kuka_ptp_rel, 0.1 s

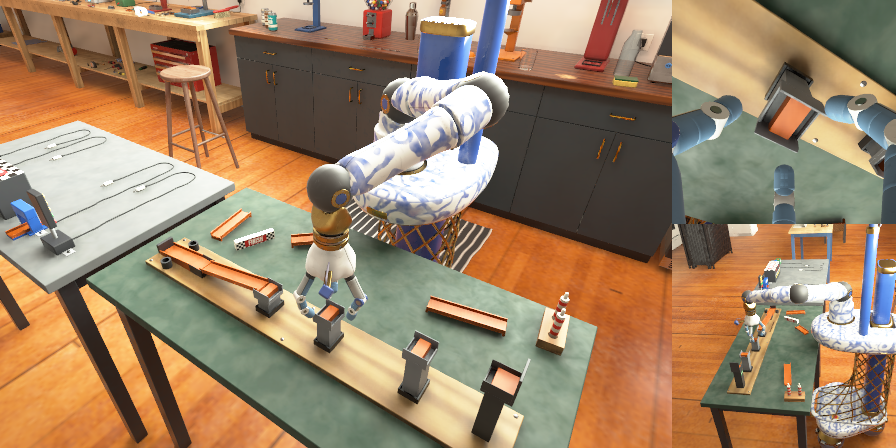R joints -57 70 -73 91 69 74 61, 556 136 917, 0 0 -100, 2 -100 0, 70, tips 0 -43 147, 37 21 146, -37 22 146. Torso joints 583. Base. Camera 1011 475 1495, -67 -48 -57, -58 81 0

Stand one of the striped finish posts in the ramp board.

PTP_REL {A1 -3.40, A2 -1.27, A3 -0.78, A4 2.22, A5 -0.61, A6 -0.15, A7 -1.01}
GRIP(70.7)
SET_torso({t1 -0.8})
